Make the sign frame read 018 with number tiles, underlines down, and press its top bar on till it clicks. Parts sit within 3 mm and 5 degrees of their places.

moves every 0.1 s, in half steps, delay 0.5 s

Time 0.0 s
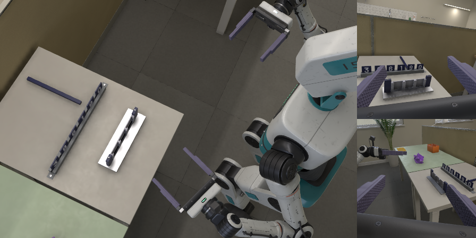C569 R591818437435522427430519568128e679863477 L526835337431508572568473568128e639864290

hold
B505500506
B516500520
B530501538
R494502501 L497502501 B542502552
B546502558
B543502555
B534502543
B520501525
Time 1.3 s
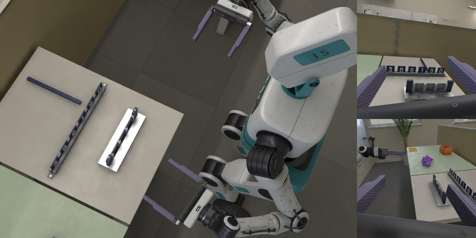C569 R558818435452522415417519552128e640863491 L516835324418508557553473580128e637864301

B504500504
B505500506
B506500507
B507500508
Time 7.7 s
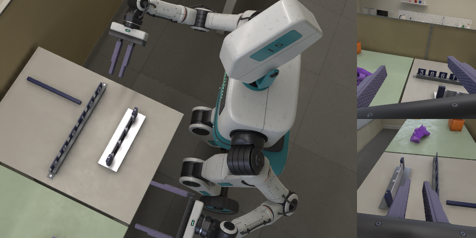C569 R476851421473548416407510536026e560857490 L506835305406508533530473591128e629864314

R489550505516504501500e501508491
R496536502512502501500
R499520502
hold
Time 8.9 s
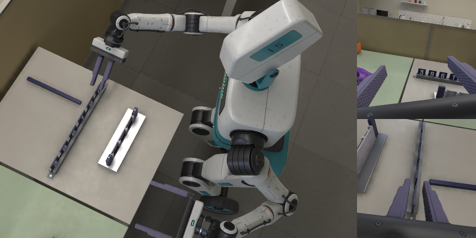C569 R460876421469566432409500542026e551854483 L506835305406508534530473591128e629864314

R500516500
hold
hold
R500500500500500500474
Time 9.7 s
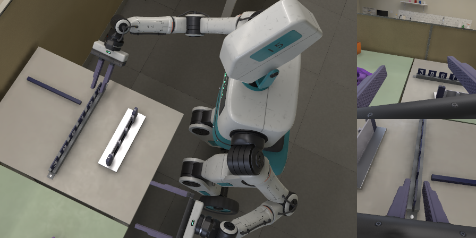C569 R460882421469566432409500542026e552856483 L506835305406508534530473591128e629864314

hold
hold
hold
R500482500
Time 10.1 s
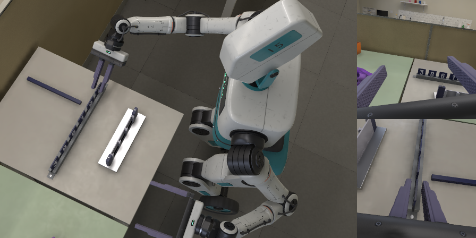C569 R460882421469566432409500542011e552856483 L506835305406508534530473591128e629864314

R498462499
R502438494
R506426485
R513432456e482486488
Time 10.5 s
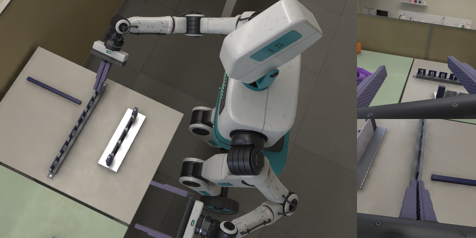C569 R460882421469566432409500542002e552856483 L506835305406508534530473591128e629864314

R521448427e485498473
R528466410e488506468
R531480405e491508464
R531488402e490510459
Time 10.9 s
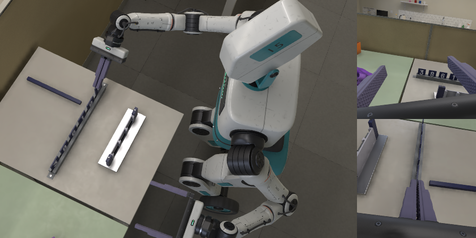C569 R460872420468566432409500542002e551853484 L506835305406508534530473591128e629864314

R531488402e490508454
R531488402e487504452
R531488402e488502450
R530488404e489500446
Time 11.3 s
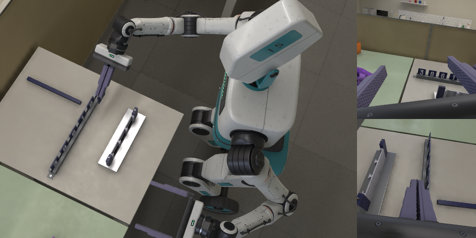C569 R465862404469566432409500542002e547852479 L506835305406508534530473591128e629864314

R529488408e489498446
R526500421e495502455
R520516439e502508465
R512530465
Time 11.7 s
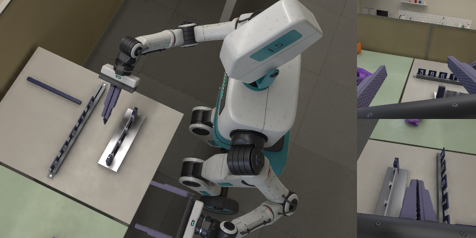C569 R472860383469566432409500542002e545853470 L506835305406508534530473591128e629864314

R504538483
R501532496
R500518500
R502508501
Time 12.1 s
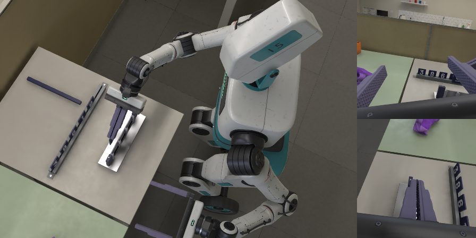C569 R478859364469566432409500542002e543853458 L506835305406508534530473591128e629864314

R500504500
hold
hold
hold
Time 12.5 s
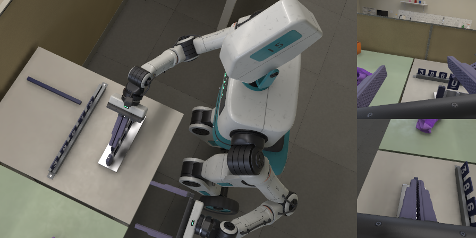C569 R479866360469566432409500542002e545856456 L506835305406508534530473591128e629864314

R500502500
R500504500
R500508500
R500510500
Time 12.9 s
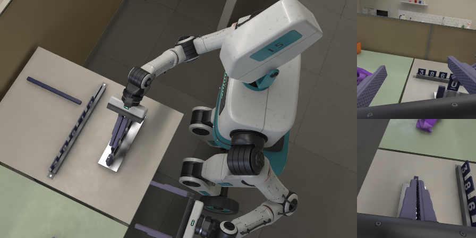C569 R479867360469566432409500542002e545856456 L506835305406508534530473591128e629864314

R500512500
R499512502
R499514502502500501500
R498512499
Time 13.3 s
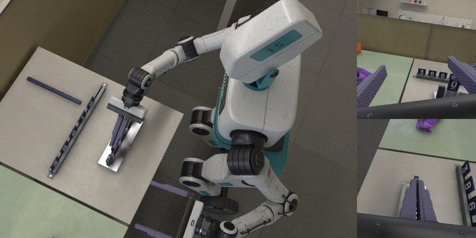C569 R479867360469566432409500542002e545857456 L506835305406508534530473591128e629864314

R500510500
R500510500
R500512500
R500510500
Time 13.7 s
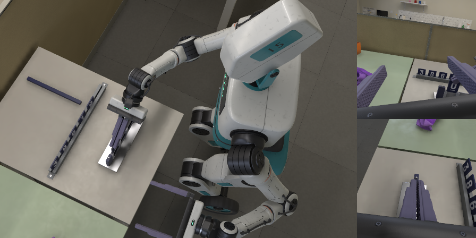C569 R479869361469566432409500542002e546857456 L506835305406508534530473591128e629864314

R500510500
R500510500
R500512500
R500512500
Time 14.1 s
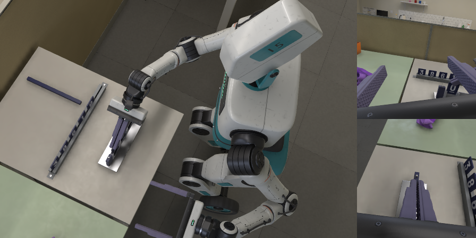C569 R479872360468566432409500542002e547858457 L506835305406508534530473591128e629864314

R500510500
R500510500
R500510500
R500512500
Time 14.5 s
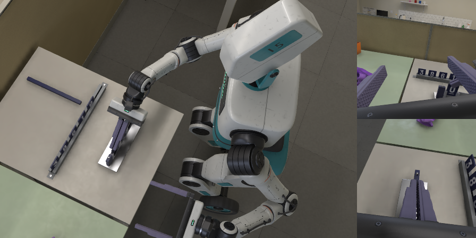C569 R479874360468566432409500542002e548859457 L506835305406508534530473591128e629864314

R500512500
R500510500
hold
hold
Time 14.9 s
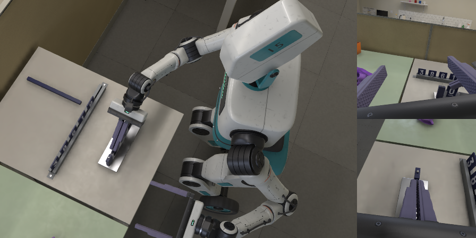C569 R479877360468566432409499542002e548860457 L506835305406508534530473591128e629864314

R499500502500500500523
hold
hold
R500500500
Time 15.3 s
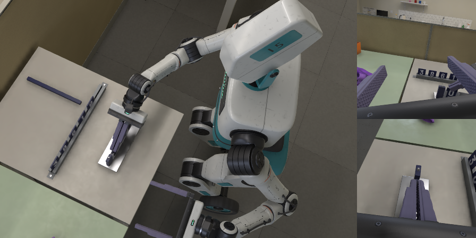C569 R479879360468566432409499542002e549861457 L506835305406508534530473591128e629864314

hold
hold
R500498500
R500484500
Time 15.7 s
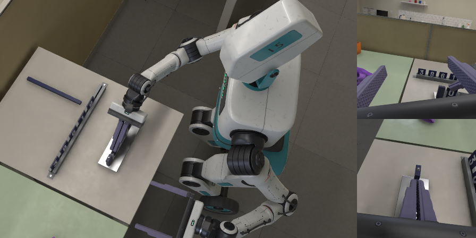C569 R479879360468566432409500542002e549861457 L506835305406508534530473591128e629864314

R496466502
R483450515e483482500
R466448532498500499500
R445466552497500501500
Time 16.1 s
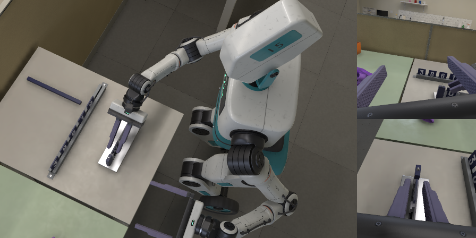C569 R479879361468566432409500542025e549861457 L506835305406508534530473591128e629864314

R430488566496500502500
R425500570
R425500570496500502500
R427500571
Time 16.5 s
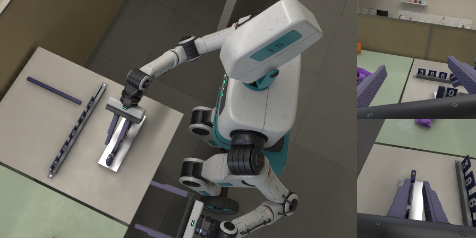C569 R476871363468566432409500542025e547858457 L506835305406508534530473591128e629864314

R429502568496500502500
R443516551e488480496
R461532536496502502500
R480536518
